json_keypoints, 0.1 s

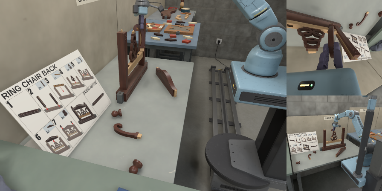R 658 77 343, -6 29 -96, -50 82 28, 13. Base. Camera 386 1045 573, 22 -82 -53, -96 -27 1
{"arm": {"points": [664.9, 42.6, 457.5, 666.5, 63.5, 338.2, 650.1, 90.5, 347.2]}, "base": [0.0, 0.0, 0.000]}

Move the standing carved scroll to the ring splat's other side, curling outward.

{"arm": {"points": [680.6, 59.5, 446.6, 685.0, 84.6, 328.9, 669.2, 97.1, 332.8]}}
